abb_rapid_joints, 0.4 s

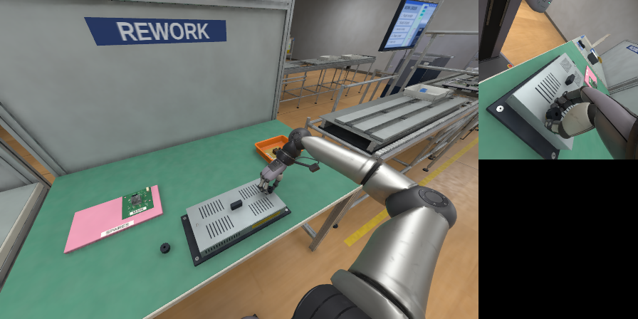R joints 150 81 32 95 -46 -83 -80, 405 -314 864, 0 -1 -100, 4 100 -1, 18, tips 12 25 104, 20 55 105, 5 56 105, -9 34 51. Torso joints 623. Base. Camera 126 -42 1307, 68 -36 -63, -47 -88 0
MoveAbsJ [149.7,80.6,31.7,95.3,-46.0,-83.0,-79.6], vmax, fine, tool0;
g_MoveTo 17.7;
Set_thumb [12.2,25.1,104.2];
Set_index [20.2,55.4,105.1];
Set_middle [4.6,55.6,105.3];
Set_ring [-8.7,33.9,51.3];
Set_torso [622.9];
Set_base [0.0,0.0,0.0];

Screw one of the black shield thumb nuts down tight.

MoveAbsJ [148.1,104.6,48.9,119.6,-86.7,-74.0,-10.1], vmax, fine, tool0;
g_MoveTo 3.0;
Set_thumb [14.2,41.1,99.1];
Set_index [19.0,46.8,103.0];
Set_middle [4.8,45.8,101.3];
Set_ring [-8.7,34.9,48.6];
Set_torso [621.9];
Set_base [-0.1,0.0,0.0];
